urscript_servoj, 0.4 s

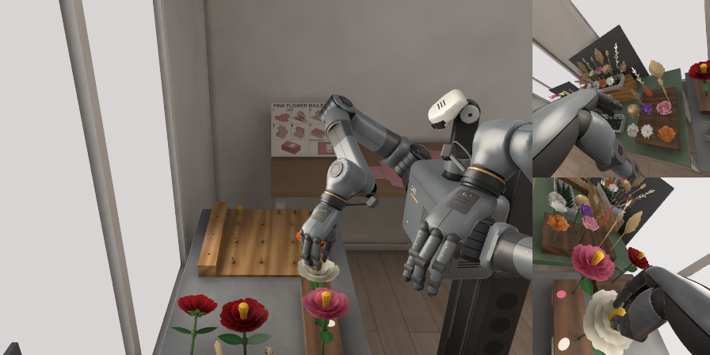R joints 118 42 -88 121 80 -54 71, 434 162 260, 1 1 -100, 74 68 1, 11, tips 16 32 123, 25 59 125, 6 60 125, -14 43 57. L joints 106 136 -58 103 -84 107 -155, 297 477 472, 1 0 -100, -82 -58 -1, 96, tips 17 13 122, 29 -106 123, 6 -107 125, -18 -107 121. Torso joints 584. Base. Camera 594 1067 910, -3 -91 -42, -100 4 -1
servoj([2.0643, 0.7384, -1.5329, 2.1060, 1.3925, -0.9410, 1.2428]) # right
rq_move(225) # right
set_thumb([0.016, 0.032, 0.123]) # right
set_index([0.025, 0.059, 0.125]) # right
set_middle([0.006, 0.060, 0.125]) # right
set_ring([-0.014, 0.043, 0.057]) # right
servoj([1.8548, 2.3671, -1.0074, 1.8054, -1.4724, 1.8631, -2.7018]) # left
rq_move(0) # left
set_thumb([0.017, 0.013, 0.122]) # left
set_index([0.029, -0.106, 0.123]) # left
set_middle([0.006, -0.107, 0.125]) # left
set_ring([-0.018, -0.107, 0.121]) # left
set_torso([0.584])
set_base([0.000, 0.000, 0.0000])

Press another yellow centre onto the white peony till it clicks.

servoj([2.0427, 0.7249, -1.5587, 2.1084, 1.3613, -0.9282, 1.2582]) # right
rq_move(255) # right
set_thumb([0.021, 0.068, 0.105]) # right
set_index([0.023, 0.039, 0.115]) # right
set_middle([0.006, 0.041, 0.115]) # right
set_ring([-0.013, 0.043, 0.057]) # right
servoj([1.8500, 2.3568, -1.0101, 1.7958, -1.4766, 1.8604, -2.7023]) # left
set_torso([0.583])
set_base([0.000, 0.000, 0.0003])
